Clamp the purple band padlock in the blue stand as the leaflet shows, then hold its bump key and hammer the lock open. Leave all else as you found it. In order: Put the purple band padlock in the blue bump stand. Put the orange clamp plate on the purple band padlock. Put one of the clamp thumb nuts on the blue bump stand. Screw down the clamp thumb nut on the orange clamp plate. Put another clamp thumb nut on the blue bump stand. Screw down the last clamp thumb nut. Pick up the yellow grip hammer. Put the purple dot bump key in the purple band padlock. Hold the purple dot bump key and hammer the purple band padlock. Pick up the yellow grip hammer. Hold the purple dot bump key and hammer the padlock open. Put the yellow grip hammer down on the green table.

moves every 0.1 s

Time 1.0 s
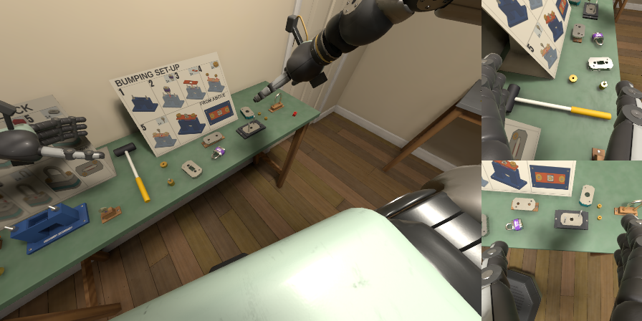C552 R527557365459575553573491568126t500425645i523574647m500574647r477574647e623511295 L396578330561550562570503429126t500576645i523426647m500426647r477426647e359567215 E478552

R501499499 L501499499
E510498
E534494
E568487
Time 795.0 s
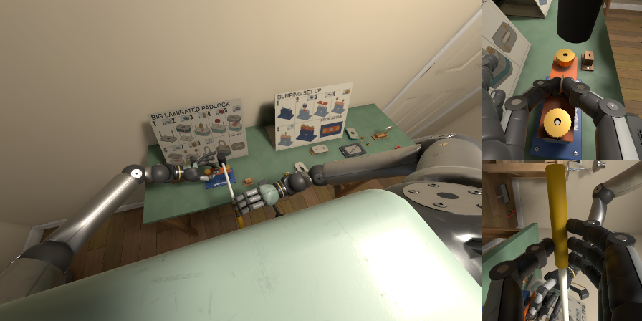C558 R499643289409514462490401488012t500484644i523513646m500513646r477513646e622578303 L473661337586541529531504405000t500507644i523423645m500494646r477422645e387609247 E484558

hold
hold
R509499501
R520499504
R528499506
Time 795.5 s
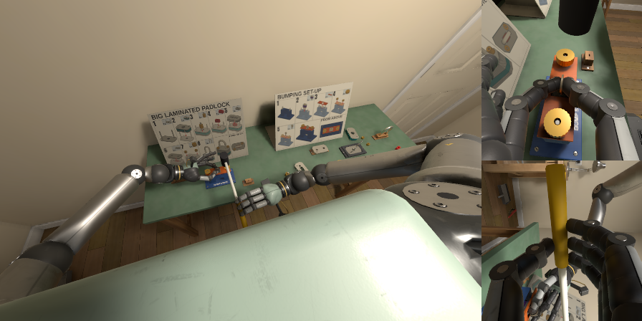C558 R503643290409514462490401488012t500484644i523513646m500513646r477513646e625576301 L473661337586541529531504405000t500507644i523423645m500494646r477422645e387609247 E484558

R532499508
R537502512
R540505516499499501500
R540508521e503491499
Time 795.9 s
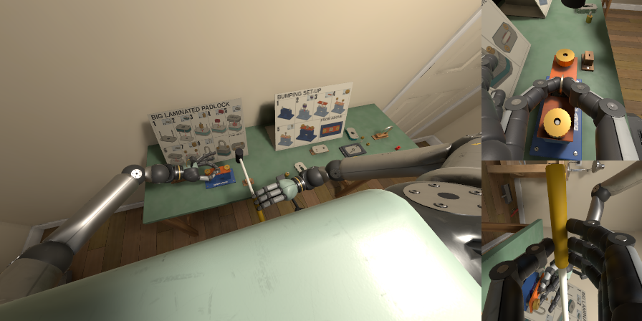C558 R519644296409513462490401489012t500484644i523513646m500513646r477513646e630570297 L473661338586541529531504405000t500507644i523423645m500494646r477422645e387609247 E484558

R540510525499499501500
R538511526498498501500
R538511526498498500500
R538511526498499500500i500488495m500488495r500490497
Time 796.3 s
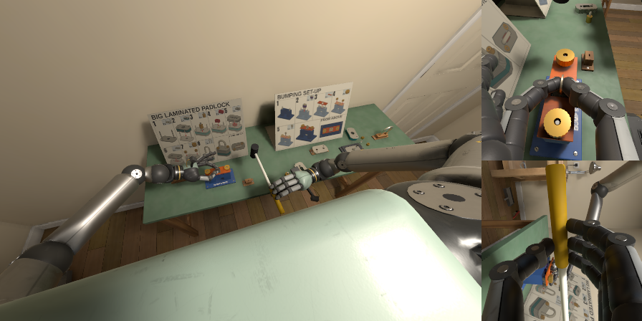C558 R537649307409511459491401492012t500484644i523513646m500513646r477513646e629568298 L473661337586541529531504405000t500507644i523423645m500494646r477422645e387609247 E484558

R538511527498499501500
R533512530498499501500
R526512535497500500500
R511510541496501499500
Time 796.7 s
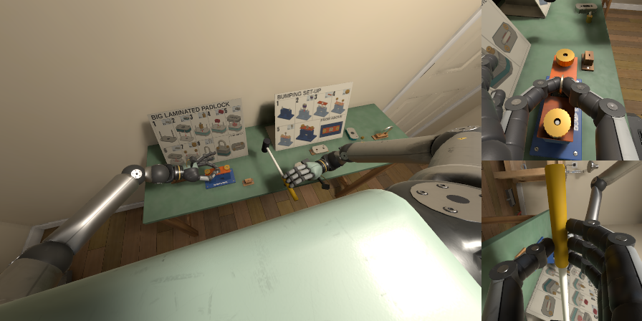C558 R552654322409509459492400497012t500483645i523513646m500513646r477513647e624572303 L473661337586541529531504405000t500507644i523423645m500494646r477422645e386609247 E484558

R498509544495502498500
R492509546495503498500
R490509546495503498500
R490509545496503498500
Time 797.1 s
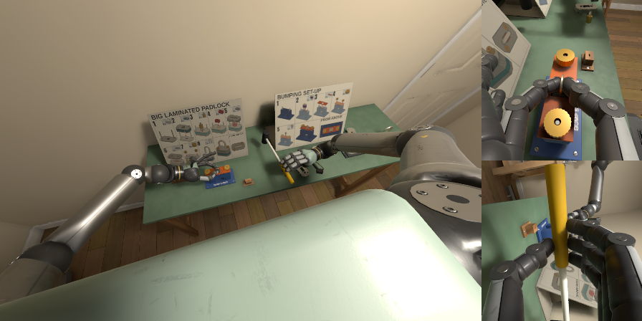C558 R551658342408508461489401506012t500483645i523513646m500513646r477513647e613581312 L473661337586541529531504405000t500507644i523423645m500494646r477422645e386609247 E484558

R490511543497503496500
R490515528501501490500
R489518514505500485500
R490516504508499482500 L499499498
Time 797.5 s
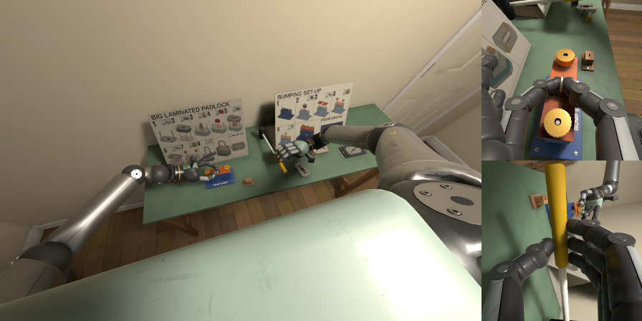C558 R547665355409520463476403506012t500483645i523513646m500513646r477513647e602584319 L473661337586541529531504405000t500507644i523423645m500494646r477422645e387609247 E484558

R492513497510499482500
R493510496512499483500
R493509495512498483500
R492508496511498483500
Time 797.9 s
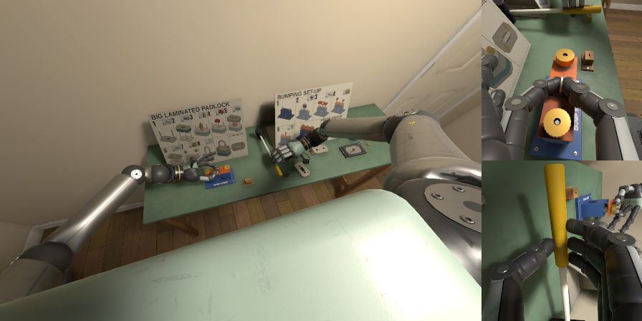C558 R544672354419548466452413491012t500483645i523513646m500513646r477513647e608574320 L473661337586541530531504405000t500507644i523423645m500494646r477422645e386609247 E484558

R492507496511499482500
R492506496510500482500i500489496r500489495e506480502
R492505496509501482500
R492504497509501482500
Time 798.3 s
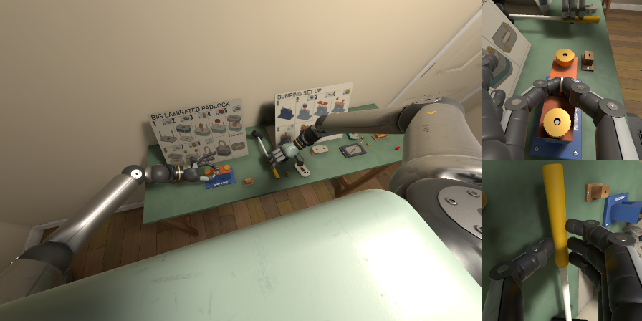C558 R541675353435572475431431479012t500484644i523513646m500513646r477513647e611566320 L473661337586541529531504405000t500507644i523423645m500494646r477422645e387609247 E484558

R491504497508500482500
R490504497507500481500
R491503497506501481500
R492502497506501481500
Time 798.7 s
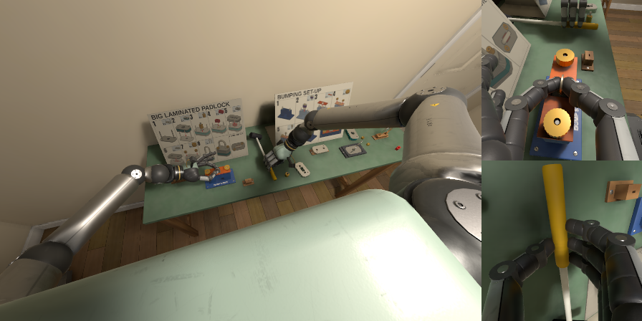C558 R538678353458589484415455474012t500484644i523513646m500513646r477513647e608562323 L473661337586541529531504405000t500507644i523423645m500494646r477422645e387609247 E484558

R492502497505501481500
R492502497504501482500
R493501497503501483500i500490497r500487495e468496520
R494500497503501485500
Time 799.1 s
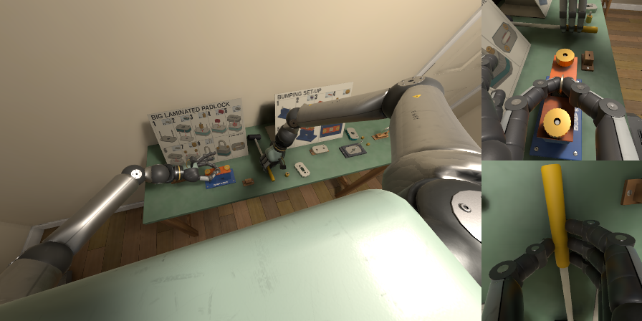C558 R536679352483598490406481473012t500484644i523512646m500513646r477514647e598560330 L473661337586541529531504405000t500507644i523423645m500494646r477422645e387609247 E484558

R495500498502501487500
R496500498501500489500
R497500498501500490500
R498500498501501492500
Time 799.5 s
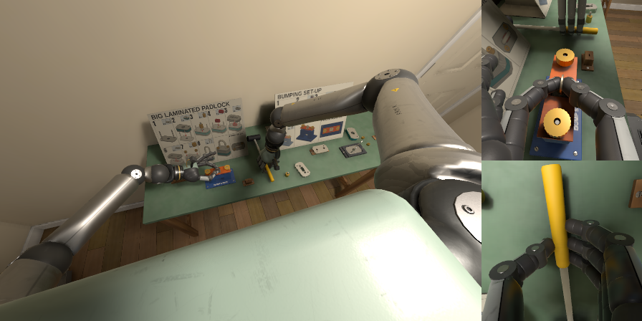C558 R535680352500600492404498473012t500484644i523512646m500513646r477514647e588560335 L473661337586541529531504405000t500507644i523423645m500494646r477422645e387609247 E484558

R498499498501501494500
R499499499501500497500
hold
hold
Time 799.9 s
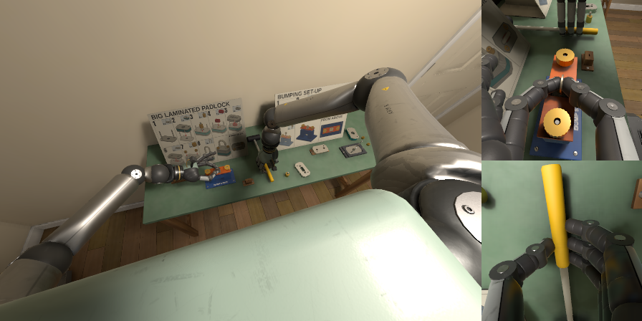C558 R534680352506600494404504474012t500484644i523512646m500513646r477514647e584560336 L473661337586541529531504405000t500507644i523423645m500494646r477422645e387609247 E484558

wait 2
R500499498
hold
R500499497
R500499498
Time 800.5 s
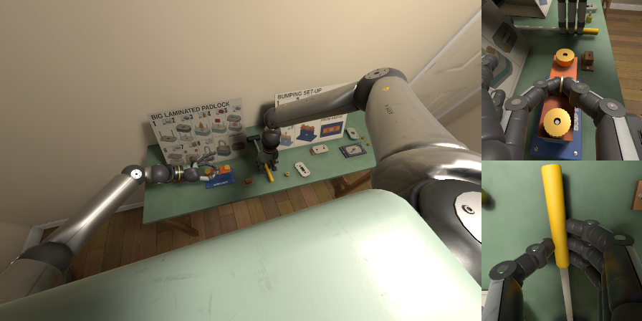C558 R534680351506600494404504474012t500484644i523512646m500513646r477514647e584560336 L473661337586541529531504405000t500507644i523423645m500494646r477422645e387609247 E484558

hold
hold
R500501499500502500500
R500502499501503501500
R500502499502503501500
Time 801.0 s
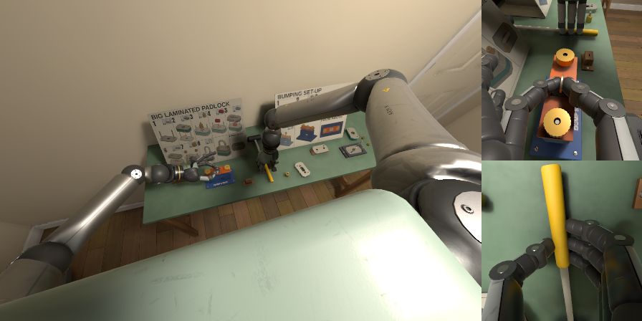C558 R535681351505600494403503477012t500484644i523512646m500513646r477514647e585560336 L473661337586541529531504405000t500507644i523423645m500494646r477422645e387609247 E484558

R501502499502503501500
hold
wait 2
Rt500511496i500495498m500494497r500493497
Rt500501500i500499500m500499500r500499500
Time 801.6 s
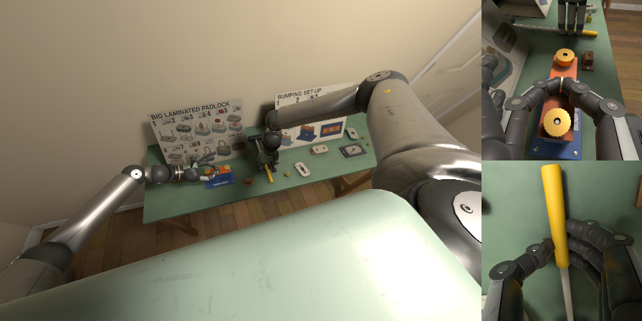C558 R535681352504600496402503479012t500484644i523513646m500514646r477514647e586561336 L473661337586541529531504405000t500507644i523423645m500494646r477422645e387609247 E484558

Rt500499500i500501500m500501500r500501500
hold
Rt500499500i500501500m500501500r500501500
Ri500501500m500501500
Rt500495500i500505500m500505500r500505500
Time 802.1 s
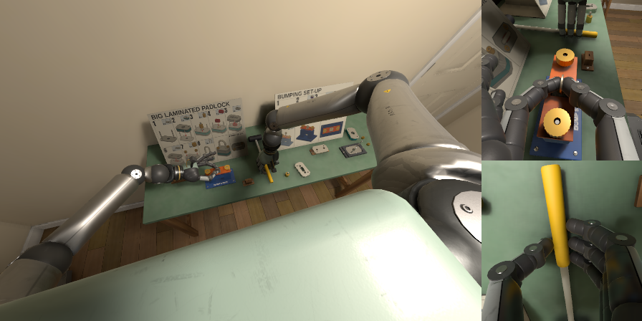C558 R535681352504600496402503479017t500481645i523515647m500516646r477516648e586561336 L473661337586541529531504405000t500507644i523423645m500494646r477422645e387609247 E484558

Rt500491500i500509500m500508500r500509499
Rt500492500r500507499
Rt500496500i500506500
Rm500502500
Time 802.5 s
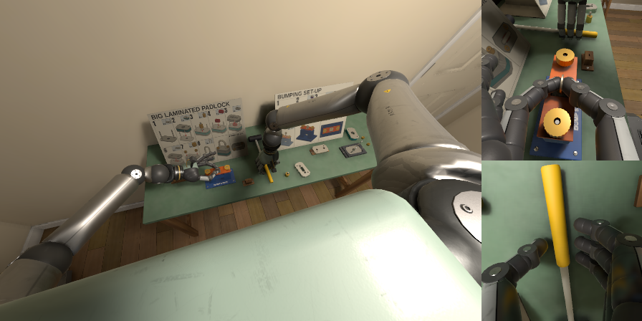C558 R535681352504600496402503479031t500474645i523523647m500523647r477524647e586561336 L473661337586541529531504405000t500507644i523423645m500494646r477422645e387609247 E484558

Rt500501500
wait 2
R500496499
R500491499
R499490499
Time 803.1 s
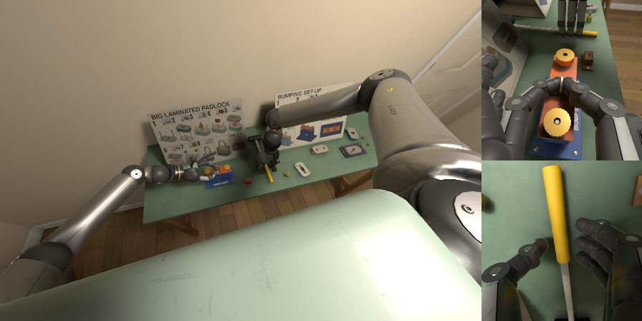C558 R535679351504600496402503479031t500475645i523524647m500524647r477524647e586560336 L473661337586541529531504405000t500507644i523423645m500494646r477422645e387609247 E484558

R499494499
Lt500480488m500531480
hold
hold
R501500499502499501500t500501500i500499500r500499500
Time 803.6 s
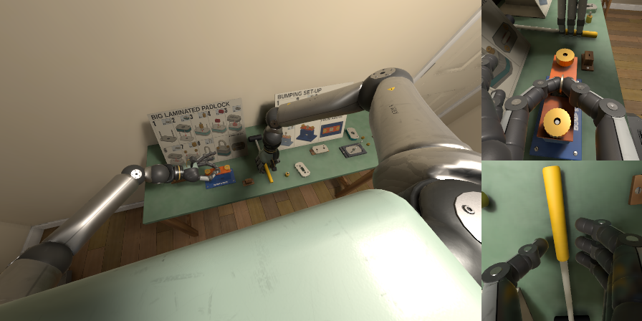C558 R535678352504600496402503478031t500475645i523524647m500524647r477524647e586559336 L473661337586541529531504405000t500507644i523423645m500494646r477422645e387609247 E484558

R502502498504498503500t500505499i500497500m500498500r500498500
R502503497505497503500t500502500i500498500m500499500
R501503498506498503500t500503500m500499500
R500506498504499502500t500500501m500499500r500499500
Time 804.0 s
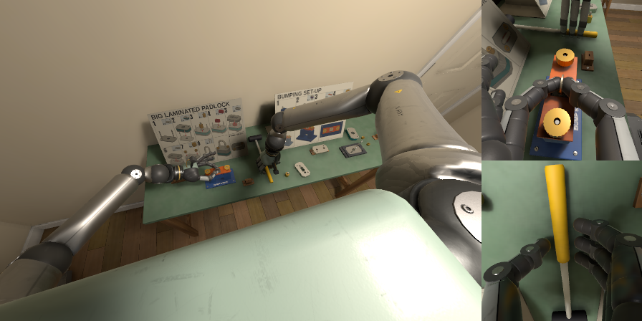C558 R535680351499600503403500475027t500477645i523522647m500523647r477522647e591560334 L473661337586541529531504405000t500507644i523423645m500494646r477422645e387609247 E484558

R501509498502499501500t500499500
Rt500499500
R500501499
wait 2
Rt500504500i500497500m500497500r500496500
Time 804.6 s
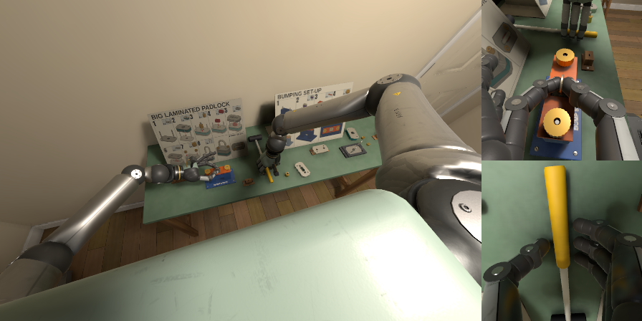C558 R535682351499600504403500474027t500477645i523522646m500522646r477522647e591562333 L473661337586541529531504405000t500507644i523423645m500494646r477422645e387609247 E484558

Rt500505500i500496500m500495500r500495500
Rt500505500r500495500
R501501500501500500500t500505500i500496500m500495500r500495500
Rt500505500i500496500m500495500r500495500
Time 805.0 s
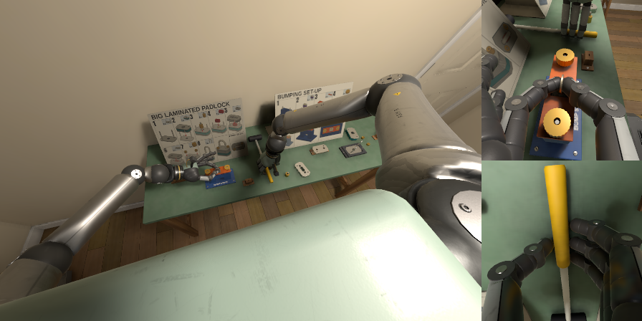C558 R535682352499600505403500474017t500481645i523518646m500516647r477516647e591562333 L473661337586541530531504405000t500507644i523423645m500494646r477422645e387609247 E484558

Rt500505500i500496500m500495500r500495500
Rt500501500i500496500m500499500r500499500
Ri500496500r500500499
Ri500496500
R500501499t500506498i500499500m500496499r500495499
Rt500516494i500495498m500492497r500491497
Rt500523489i500491496m500488495r500487495
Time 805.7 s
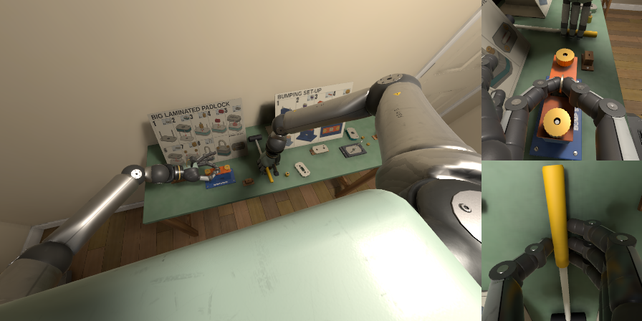C558 R535682352499600505403500474013t500483645i523514646m500514647r477514647e591562333 L473661337586541529531504405000t500507644i523423645m500494646r477422645e387609247 E484558

Rt500524488i500489496m500487495r500487495
Rt500523489
Rr500487495
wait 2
R501498499499501503500
R501496500497501507500e512496495
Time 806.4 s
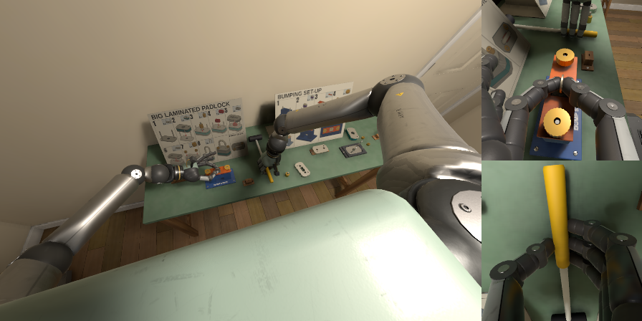C558 R536682351495600503403496475012t500484645i523514646m500514646r477514646e593561333 L473661337586541529531504405000t500507644i523423645m500494646r477422645e387609247 E484558

R502496501497500511500
R503496501498499513500
R505497500498499516500
R505496500497500518500
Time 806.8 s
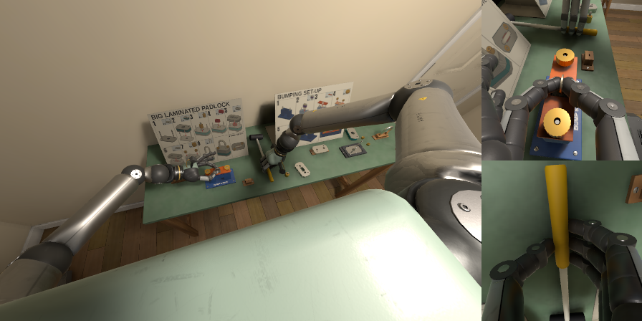C558 R536681352475597499406475475012t500484645i523514646m500514647r477514646e603561327 L473661337586541529531504405000t500507644i523423645m500494646r477422645e387609247 E484558

R506496501496500519500
R506496501496499520500
R506496501496499520500
R507496501496499520500
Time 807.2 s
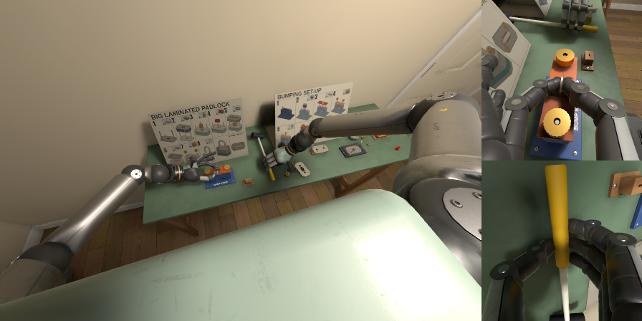C558 R538679353448585492418448477012t500484645i523514646m500514647r477514646e613563319 L473661337586541529531504405000t500507644i523423645m500494646r477422645e386609247 E484558

R507495501495499519500
R507494501494500519500
R506494501493500519500
R506493500492500518500
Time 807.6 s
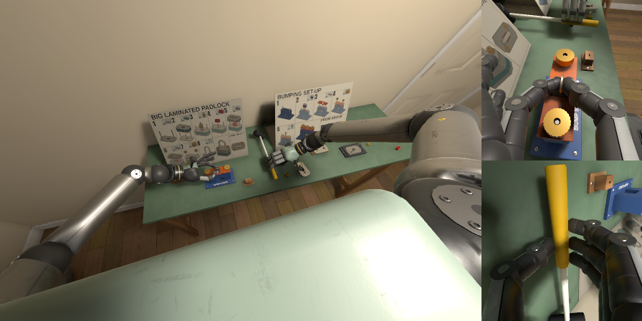C558 R541677353426566485436425483012t500484645i523514646m500514647r477514646e616568315 L473661337586541529531504405000t500507644i523423645m500494646r477422645e386609247 E484558

R506492500492500517500
R506492501492500518500
R506491501491501518500
R506489501490501517500
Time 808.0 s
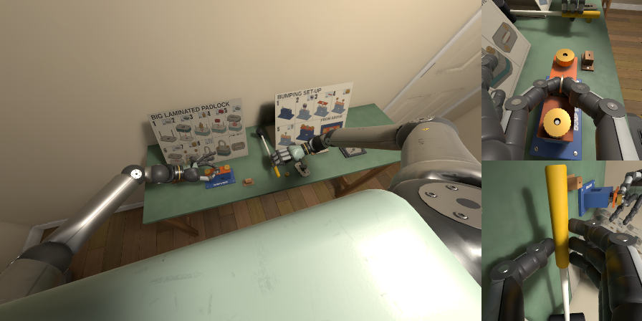C558 R543673354412542478458409495012t500484645i523514646m500514647r477514646e614576314 L473661337586541529531504405000t500507644i523423645m500494646r477422645e386609247 E484558

R505488501489501517500
R505488501489502517500
R505487500490502517500t500522490i500488495r500487495
R505483498492502517500
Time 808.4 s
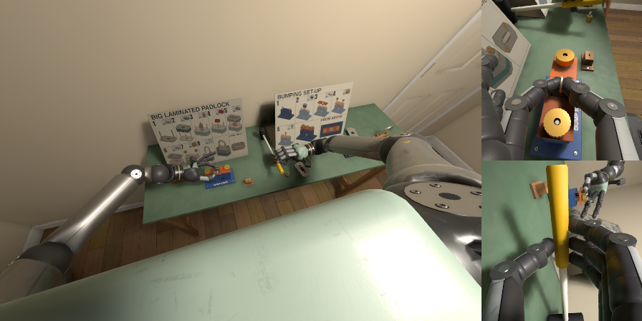C558 R546667355404515476482402510012t500484645i523515646m500514646r477513646e609587312 L473661337586541529531504405000t500507644i523423645m500494646r477422645e386609247 E484558

R505478489495501516500
R505474478498500514500
R504474467502499509500
R503477460505498504500
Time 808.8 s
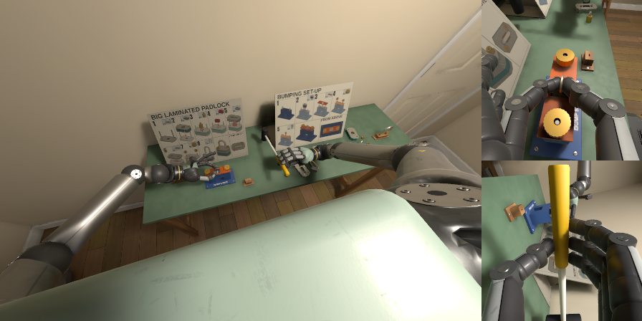C558 R548656345403498475499401512012t500484645i523515646m500514646r477513646e615588304 L473661337586541529531504405000t500507644i523423645m500494646r477422645e386609247 E484558

R503479459506497502500
R502481461505497502500
R501484466505498502500
R501486471504498501500
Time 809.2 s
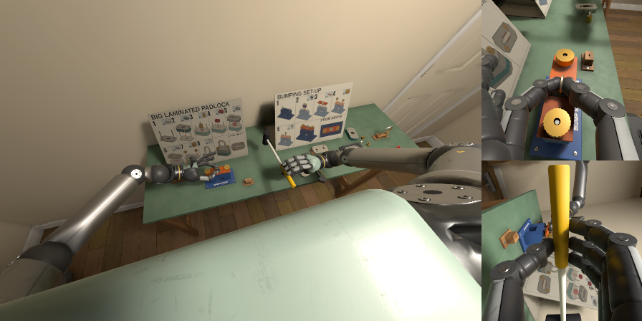C558 R549649329404498472501400505012t500484645i523515646m500514646r477513646e626578297 L473661337586541529531504405000t500507644i523423645m500494646r477422645e386609247 E484558

R501487475504498501500
R501489478503498501500 Lt500480489m500532479
R501492482503498501500
R500493487
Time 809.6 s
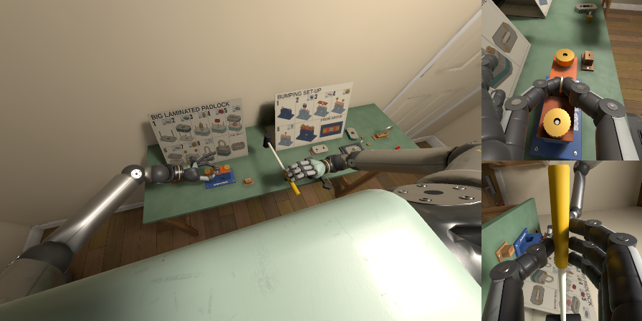C558 R550645321405498469501400501012t500484645i523515646m500514646r477513646e630572294 L473661337586541529531504405000t500507644i523423645m500494646r477422645e386609247 E484558

R500495492
hold
R500499498501500501500
hold
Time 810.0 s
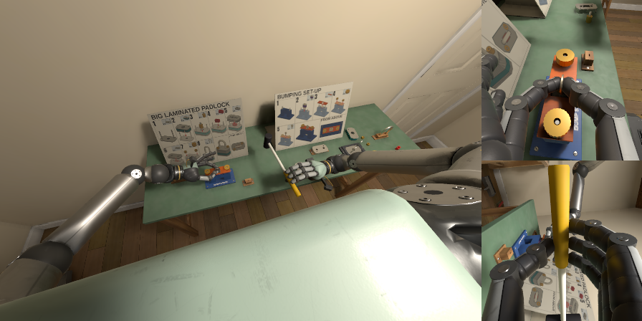C558 R550645320405498469502400501012t500484645i523515646m500514646r477513646e631571293 L473661337586541529531504405000t500507644i523423645m500494646r477422645e386609247 E484558

hold
hold
hold
R490498494502500500500
R481498488
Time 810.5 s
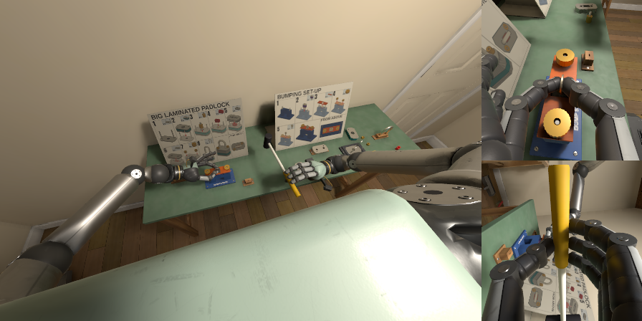C558 R549645319405498469502400500012t500484645i523515646m500514646r477512646e631571293 L473661337586541529531504405000t500507644i523423645m500494646r477422645e386609247 E484558

R473497483503500500500e499498503
R468497480503500500500
R463496477504500500500
R459497473504499501500
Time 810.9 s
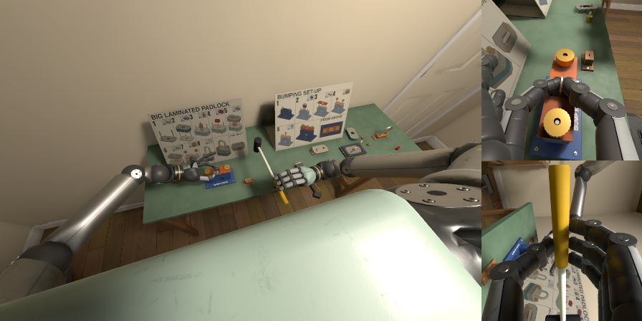C558 R535644311405499469502400497012t500484645i523515646m500514646r477512646e631571294 L473661337586541529531504405000t500507644i523423645m500494646r477422645e386609247 E484558

R458496472504499502500
R458496472503500502500
R459495473503500502500
R460495474504499501500
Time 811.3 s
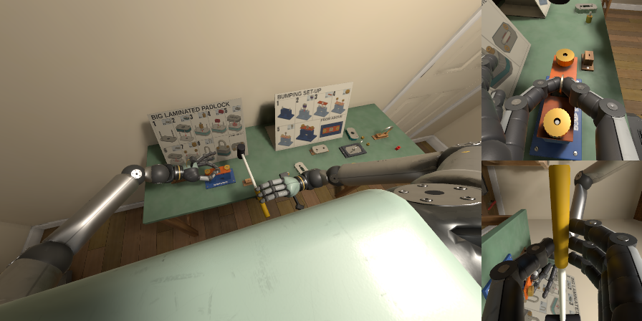C558 R517642300405497468505400492012t500484645i523515646m500514646r477512646e628576295 L473661337586541529531504405000t500507644i523423645m500494646r477422645e387609247 E484558

R463497478503499501500t500522490i500486494m500489496
R466500483
R470502488
R475503492e487513509
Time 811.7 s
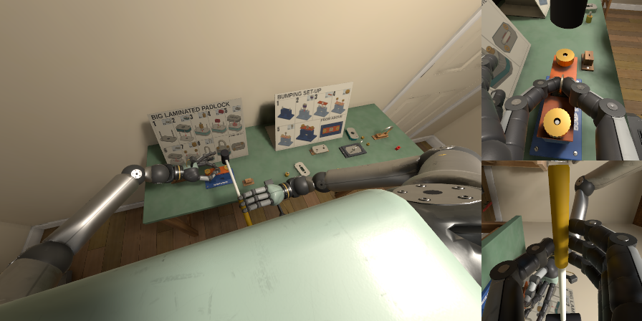C558 R503643292406497467506401490012t500484645i523515646m500514646r477512646e623583298 L473661337586541529531504405000t500507644i523423645m500494646r477422645e387609247 E484558

R480503494
R485503496
R491501497501500500500
hold
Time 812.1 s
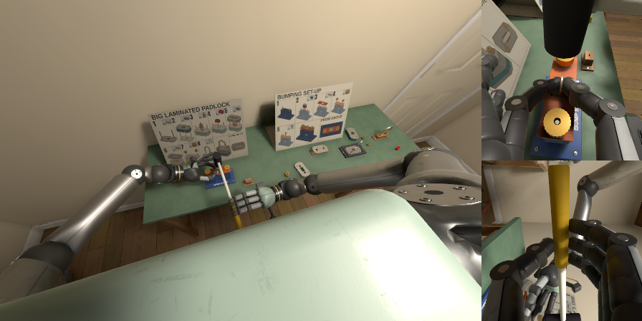C558 R496644291406497467506401490012t500484645i523515646m500514646r477512646e620587300 L473661337586541529531504405000t500507644i523423645m500494646r477422645e387609247 E484558

hold
hold
L499497499
L499494499
L499492499
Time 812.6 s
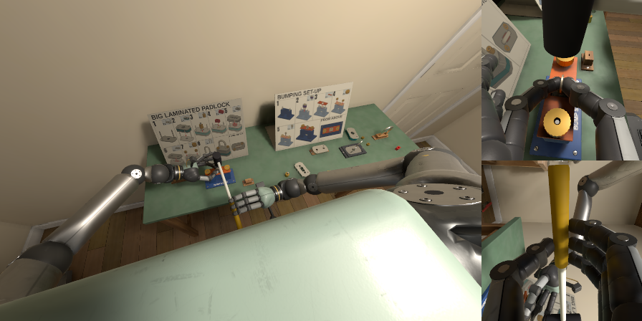C558 R496644291406497467506401490012t500484645i523515646m500514646r477512646e620587300 L473661337586541529531504405000t500507644i523423645m500494646r477422645e386609247 E484558

L500491499
L499490499
L499492498
hold
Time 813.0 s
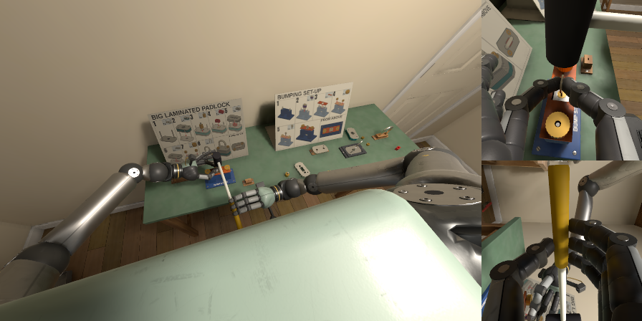C558 R496644291406497467506401490012t500484645i523515646m500514646r477512646e620587300 L473657337586541530531504405000t500507644i523423645m500494646r477422645e386609247 E484558

hold
L500500499
hold
hold
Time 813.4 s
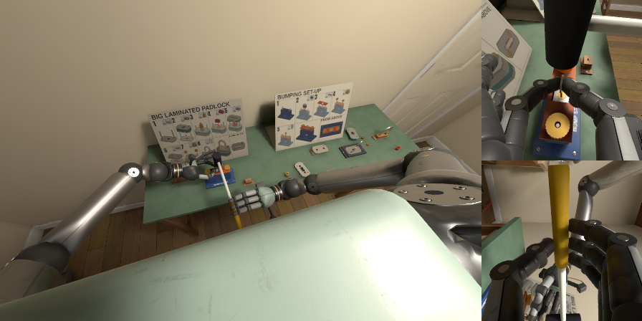C558 R496644291406497467506401490012t500484645i523515646m500514646r477512646e620587300 L473657337586541529531504405000t500507644i523423645m500494646r477422645e386609247 E484558

L500501498
L500504498
L500505499
L499506499
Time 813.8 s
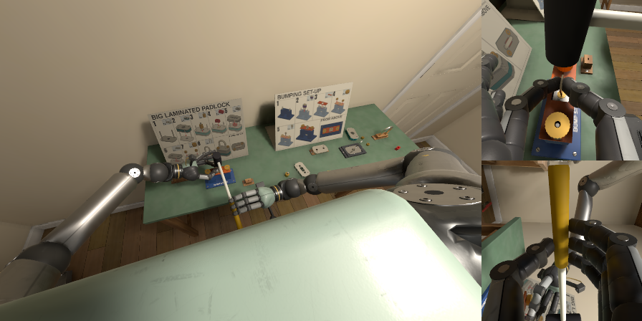C558 R496644291406497467506401490012t500484645i523515646m500514646r477512646e620587300 L473658338586541530531504405000t500507644i523423645m500494646r477422645e386609247 E484558

L499507498
L500507498
L500507499
L499508498
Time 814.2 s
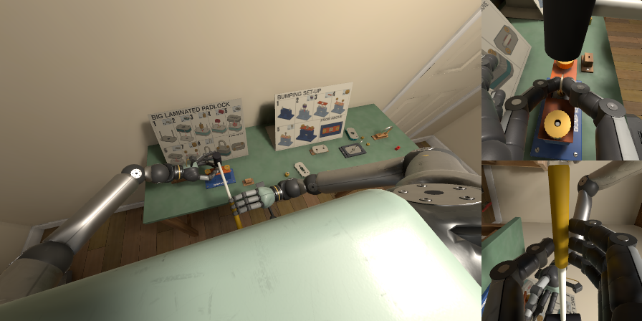C558 R496644291406497467506401490012t500484645i523515646m500514646r477512646e620587301 L473660338587540530530504405000t500507644i523423645m500494646r477422645e387610248 E484558

L499508498
hold
L499502499e497498501
L499499498
